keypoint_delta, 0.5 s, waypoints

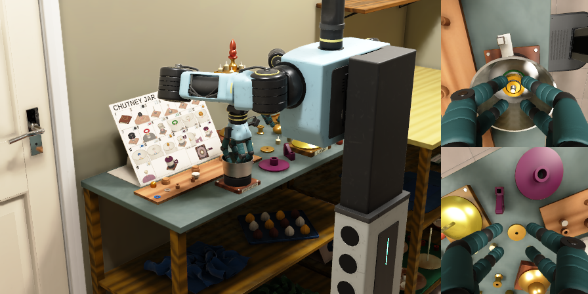R 189 758 2196, 0 100 0, -91 0 -41, 30, tips 18 -23 131, 19 23 131, -19 23 131, -19 -23 131. L 47 802 1938, -1 100 2, 66 2 -75, 16, tips 19 16 131, 19 -16 131, -19 -16 131, -19 16 131. Base. Camera 887, 0 36 93, 100 1 0

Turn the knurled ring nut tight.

R500500500496500498504500502i500500500m500500500r500501500 L505500503509500543486500449t500500500i500500500m500500500r500500500
